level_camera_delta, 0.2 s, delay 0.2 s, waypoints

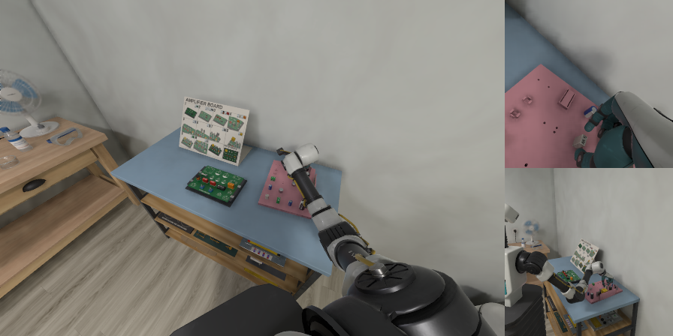R 228 587 599, 0 100 0, 31 0 95, 15, tips 15 25 124, 15 67 125, 7 43 74, -10 40 66, -21 39 59. Base. Head -26 41. Camera 636, 1 68 73, 100 -1 0

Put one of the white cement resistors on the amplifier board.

R500509500499499500495t500504499i500498500m500500500r500500500l500500500 B500500500 E501500
